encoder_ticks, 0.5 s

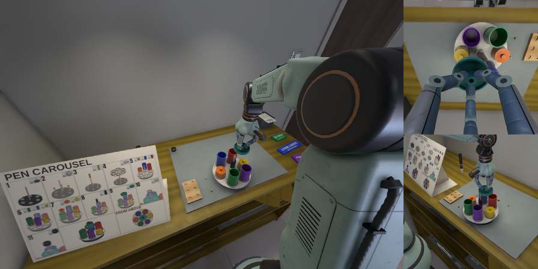R joints 24 8 102 3 64 -84, 403 -172 218, 1 -1 -100, 51 86 -1, 12, tips 0 -13 146, 13 7 147, -12 7 146. Torso joints 293. Base. Camera 51 178 649, 72 -30 -62, -38 -93 0
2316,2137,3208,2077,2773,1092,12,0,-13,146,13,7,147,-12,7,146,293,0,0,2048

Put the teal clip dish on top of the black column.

2269,2119,3252,2077,2748,1138,0,0,-3,141,-2,0,138,1,0,139,293,0,0,2048
